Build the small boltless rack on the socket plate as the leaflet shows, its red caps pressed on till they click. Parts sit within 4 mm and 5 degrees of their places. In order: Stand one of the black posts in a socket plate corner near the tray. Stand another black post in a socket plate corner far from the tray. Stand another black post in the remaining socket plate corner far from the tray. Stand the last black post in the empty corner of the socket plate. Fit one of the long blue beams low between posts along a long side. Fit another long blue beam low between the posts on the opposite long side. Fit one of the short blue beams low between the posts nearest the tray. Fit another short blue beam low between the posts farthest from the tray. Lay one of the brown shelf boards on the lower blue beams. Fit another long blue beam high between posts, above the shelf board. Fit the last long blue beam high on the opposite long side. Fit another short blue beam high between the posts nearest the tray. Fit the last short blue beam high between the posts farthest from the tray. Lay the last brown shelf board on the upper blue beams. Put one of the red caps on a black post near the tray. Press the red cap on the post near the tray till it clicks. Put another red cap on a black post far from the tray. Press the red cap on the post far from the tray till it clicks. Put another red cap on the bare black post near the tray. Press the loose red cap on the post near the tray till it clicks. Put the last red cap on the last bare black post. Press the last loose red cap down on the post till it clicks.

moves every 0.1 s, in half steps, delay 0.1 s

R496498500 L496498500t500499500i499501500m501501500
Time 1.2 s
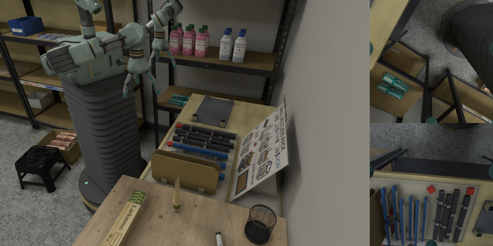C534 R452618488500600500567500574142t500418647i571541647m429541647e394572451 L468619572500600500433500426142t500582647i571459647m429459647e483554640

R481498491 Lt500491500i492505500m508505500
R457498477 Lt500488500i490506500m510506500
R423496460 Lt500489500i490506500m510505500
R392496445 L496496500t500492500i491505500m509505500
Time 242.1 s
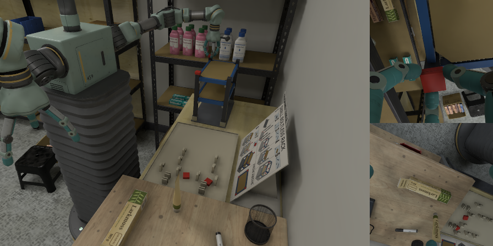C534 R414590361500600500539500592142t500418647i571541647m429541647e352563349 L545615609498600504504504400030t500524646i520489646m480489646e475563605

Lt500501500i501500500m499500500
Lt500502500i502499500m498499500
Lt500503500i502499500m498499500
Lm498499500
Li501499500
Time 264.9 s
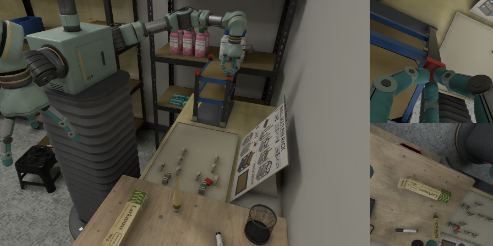C534 R414590360500600500539500592142t500418647i571541647m429541647e352563349 L560611527500600500556500417008t500512647i510494647m490494646e500556566

L496502502
L496506502
L497512503
L497514503
L497516503
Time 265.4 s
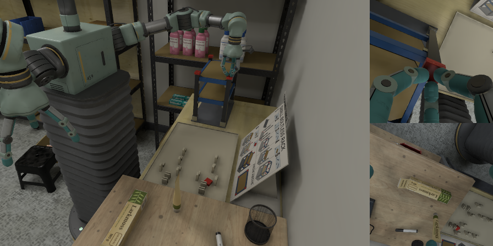C534 R414590360500600500539500592142t500418647i571541647m429541647e352563349 L560612527500600500556500417008t500512647i510494647m490494647e501557566

L497520503
L499526503
L500528504
L500532504
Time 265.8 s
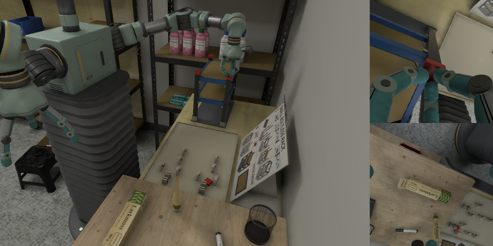C534 R413590360500600500539500592142t500418647i571541647m429541647e352563349 L560613527501600499556499417008t500512646i510494646m490494646e501557566

hold
L501534506i500501501
L501536506
Lm499500501
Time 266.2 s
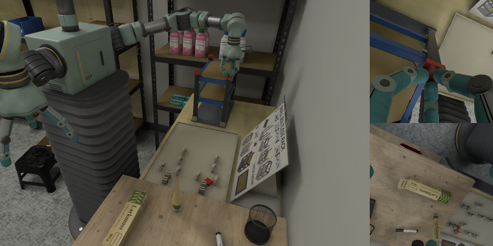C534 R413590360500600500539500592142t500418647i571541647m429541647e352562349 L560613527501600499556498417008t500512646i510494646m490494646e501558566

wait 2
L499518507t500501501
L499500507t500506501i505499502m494498502
L501482506t500517501i514493502m485492502
L498468505t500522500i519490501m481489501
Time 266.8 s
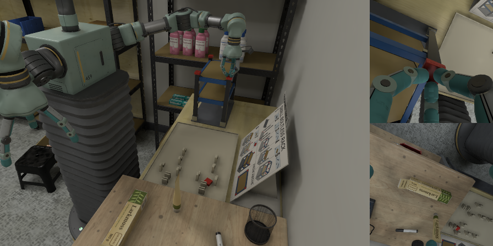C534 R414590360500600500539500592142t500418647i571541647m429541647e352562349 L560612527500600500556500417010t500514646i511494646m489494646e501557565

L495468502t500516500m485491500
Lt500504499i506496499m495497499
L492490501t500497500i499500499m501500499
hold
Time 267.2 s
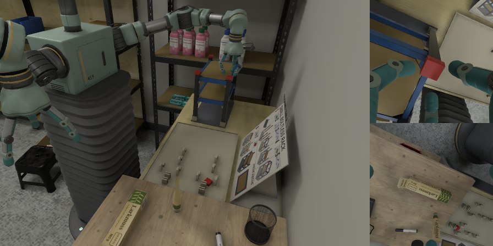C534 R414590360500600500539500592142t500418647i571541647m429541647e352563349 L560609527500600500556500417046t500531647i527485647m473485647e500555566

hold
hold
Lm501501500
L499500503
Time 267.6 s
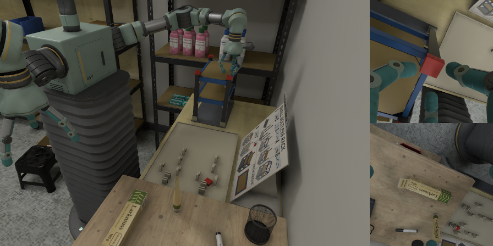C534 R414590360500600500539500592142t500418647i571541647m429541647e352563349 L560608527500600500556500417041t500528647i525486647m475485646e500555565

L499500503
hold
hold
hold
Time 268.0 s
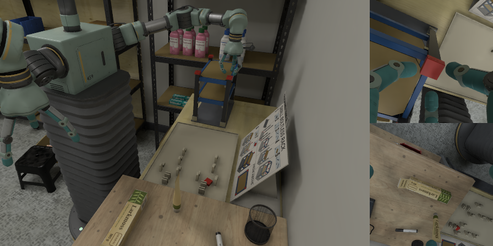C534 R414590360500600500539500592142t500418647i571541647m429541647e352563349 L560609527500600500556500417041t500528647i525486647m476486646e500555565

hold
B502503496
B508513486
B516528472
B523540460
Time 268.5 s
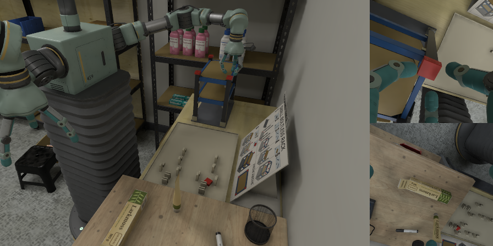C534 R412590360500600500540500592142t500418647i571541647m429541647e352563351 L562608525500600500555500417041t500528647i525486647m476486646e503555564

B528547453
B529548453
B525543458
B518531468
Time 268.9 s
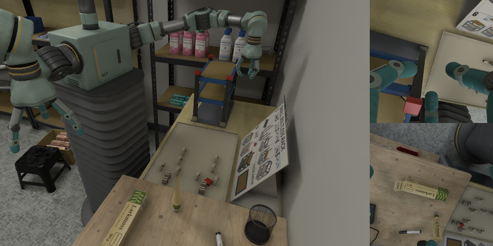C534 R416589373499600500552501585142t500418647i571541647m429541647e352562372 L586610516499600499543500410041t500528647i525486647m476486646e534555560

B509516483
hold
hold
hold
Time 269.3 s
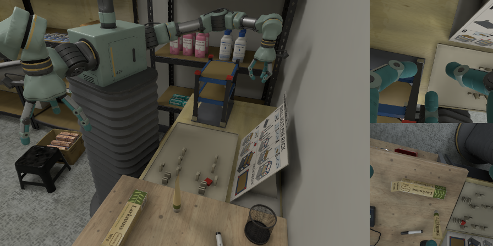C534 R415590375500600500556500583142t500418647i571541647m429541647e351564377 L591609510500600500539500408040t500528647i525486647m476486646e539554559

hold
hold
hold
hold
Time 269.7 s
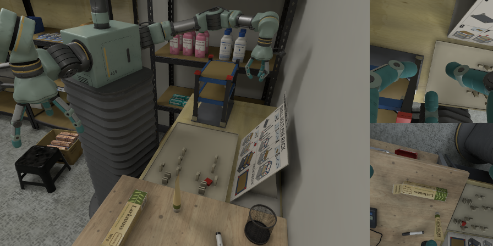C534 R414590375500600500556500583142t500418647i571541647m429541647e352562376 L591609510500600500539500408040t500528647i525486647m476486646e539555558

hold
hold
hold
hold
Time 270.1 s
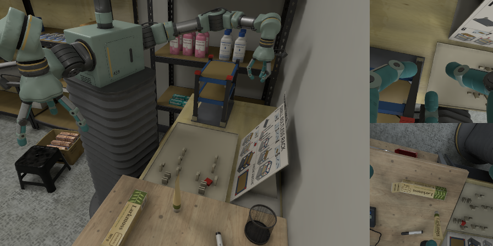C534 R415590375500600500556500583142t500418647i571541647m429541647e352563376 L591609510500600500539500408040t500528647i525486647m476486646e539555559

L487506482t500502500i501499500m498499500
L476518460t500504500i503498500m497498500
L457538432
L442556414
